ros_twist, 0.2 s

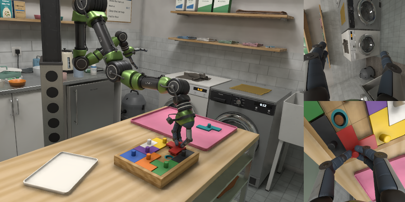R 381 -748 71, -2 8 -100, -22 97 8, 6, tips 0 -13 144, 12 9 146, -12 11 146. L 519 271 274, 88 16 -44, -44 -8 -90, 126, tips 0 75 145, 12 -74 147, -12 -74 147. Base. Camera -104 -1622 548, 35 89 -29, 94 -34 7

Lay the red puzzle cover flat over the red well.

right_twist: {linear: {x: 0.003, y: -0.002, z: -0.020}, angular: {x: 0.00, y: 0.00, z: 0.00}}
right_gripper: {position: 0.000}
right_thumb: {thumb_x: 0.000, thumb_y: 0.000, thumb_z: 0.000}
right_index: {index_x: 0.000, index_y: 0.000, index_z: 0.000}
right_middle: {middle_x: 0.000, middle_y: -0.005, middle_z: -0.005}
left_twist: {linear: {x: 0.000, y: 0.000, z: 0.000}, angular: {x: 0.00, y: 0.00, z: 0.00}}
left_gripper: {position: 0.126}
left_thumb: {thumb_x: 0.000, thumb_y: 0.000, thumb_z: 0.000}
left_index: {index_x: 0.000, index_y: 0.000, index_z: 0.000}
left_middle: {middle_x: 0.000, middle_y: 0.000, middle_z: 0.000}
cmd_vel: {linear: {x: 0.000, y: 0.000}, angular: {z: 0.00}}
